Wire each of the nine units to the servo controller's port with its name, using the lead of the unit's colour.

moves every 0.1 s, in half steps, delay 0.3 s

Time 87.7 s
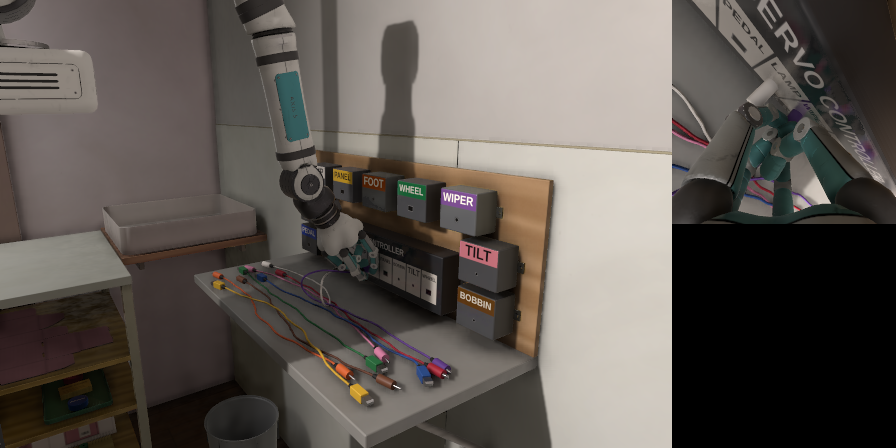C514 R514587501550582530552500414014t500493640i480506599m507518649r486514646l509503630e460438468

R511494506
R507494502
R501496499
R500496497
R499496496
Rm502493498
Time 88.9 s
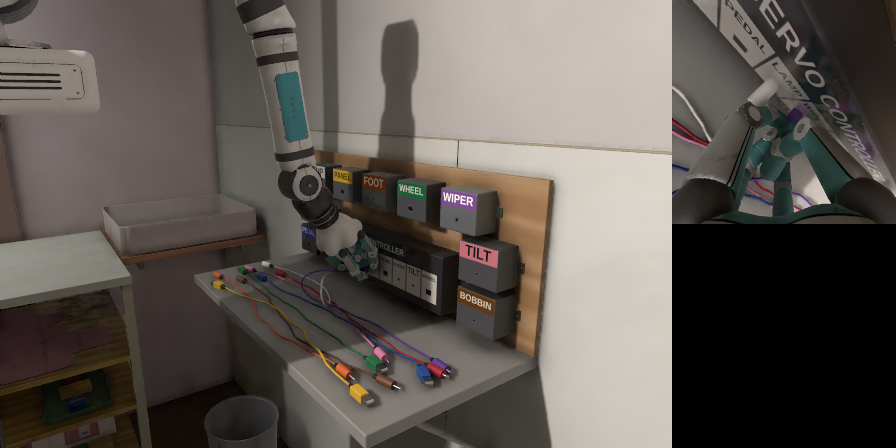C514 R514587500550581531552500414015t500493641i480506599m508518649r487514646l509503630e460438467

R499496496
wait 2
R500496497t500495499m502494497r507496500
Rt500486503m505493497r509496500
Rt500486502m508492497r511497499
Rt500486502m507491496r512498499
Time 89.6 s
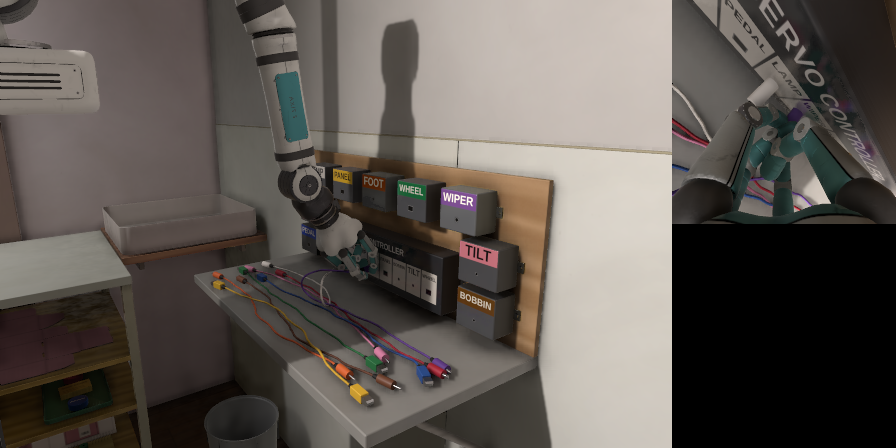C514 R514587500550581531552500414015t500492641i480506599m508518649r487514646l509503630e460437467

Rt500486501m503491495r511495496
Rt500488500m497494496r507493495
R496500501t500495498m490498498r501493496
Rt500509501m493505502r495498499
Rt500508505m489507502r490499499
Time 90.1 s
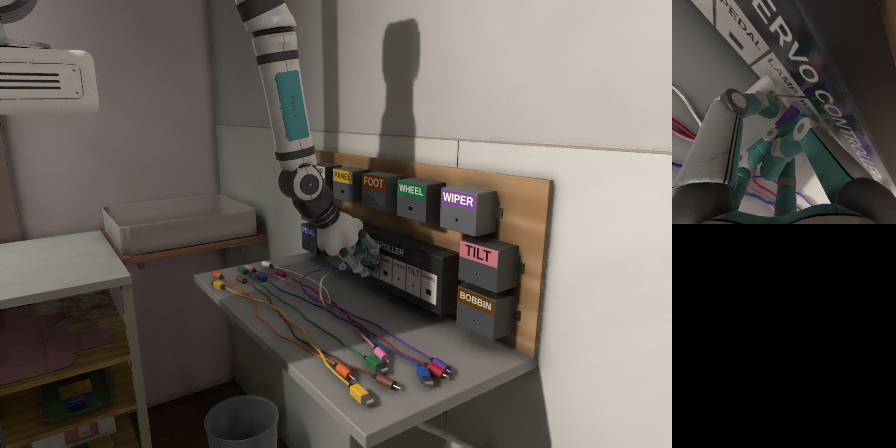C514 R514586500550581531552500414022t500474642i480506599m516508645r497513648l509503630e460437467

Rt500510503m489507502r487499500
Rt500502501m488507501r488496498
Rm493503500r494494497
Rm501498499r504497498
Rt500499501m507495499r509501500
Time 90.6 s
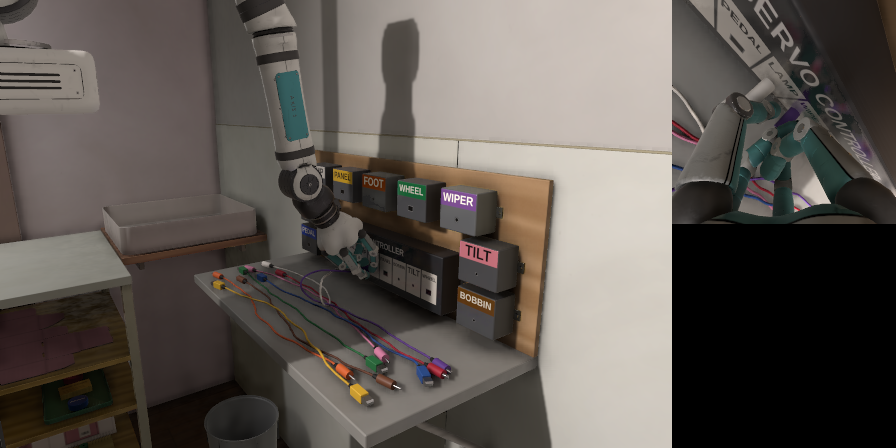C514 R514586500551581531552500415022t500482645i480506599m504518648r483512647l509503630e460437467

Rm508495499r509502501
R500500497m511493499r514503500
Rm511493498r515501499
Rm511492497r516501498
R501496501m509491497r511498497l499501500
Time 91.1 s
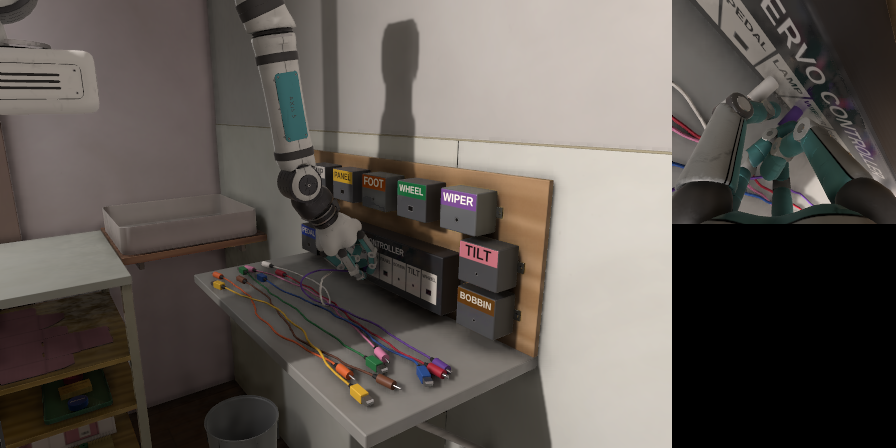C514 R513587500550581530552500414019t500480646i480506599m507516647r489512647l509503630e460437467

Rm504492498r503495497
R500496500m496494499r492493498
R502488493
R502478485
R495464474500504500500m494505501r494499500
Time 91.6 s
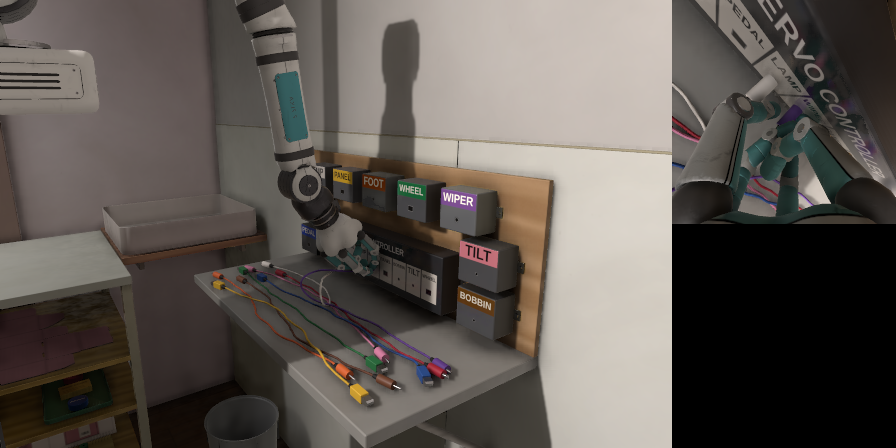C514 R514587500550581530552500414020t500480646i480506599m517510646r501514646l509503630e460437467

R492456464500512500500m495505501r495502501
R498460445499520499500t500499501r498503502l501500500
R504478453499518499500r500502501
R502494479t500501500m500501500
hold
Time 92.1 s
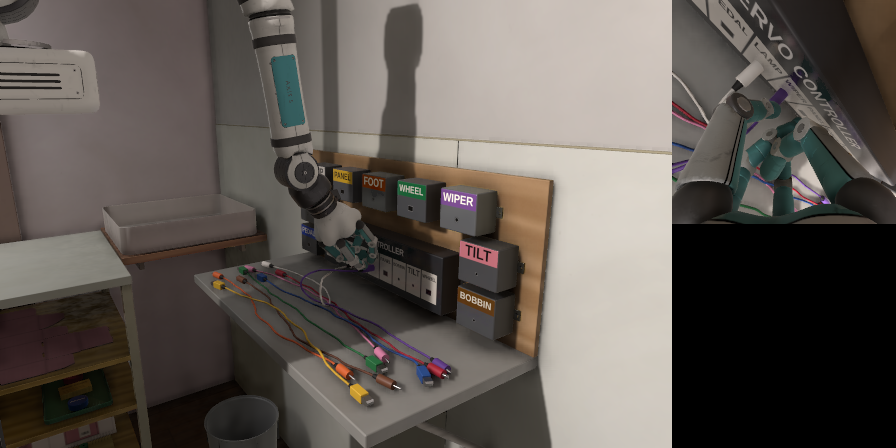C514 R513578492553581526545500411017t500480646i480506599m509512647r490511646l509503630e459428463

Rt500501500
Rt500499501
R499494487500504500500
R501490472499512499500t500499500
R505488449497522497500
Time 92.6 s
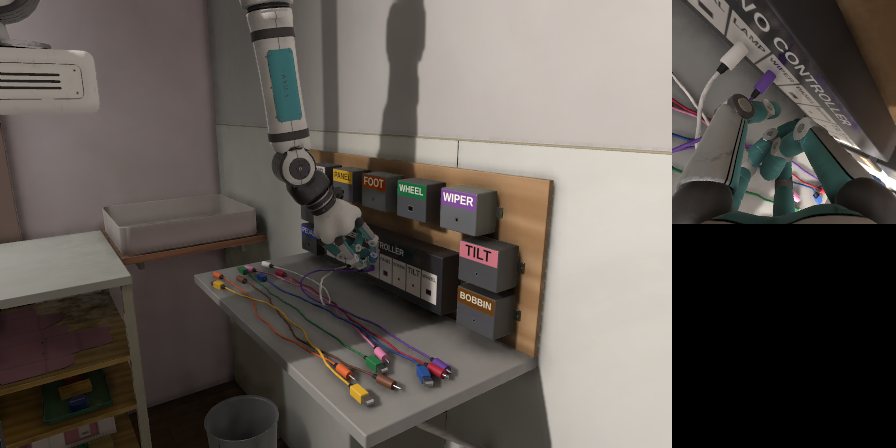C514 R514578489554581524541499409018t500480647i480506599m509513647r491512647l509503630e459428463

R510488428497530497500
R514490414497534497500
R517492412496536496500
R518494410496536496500
R517496412497536497500
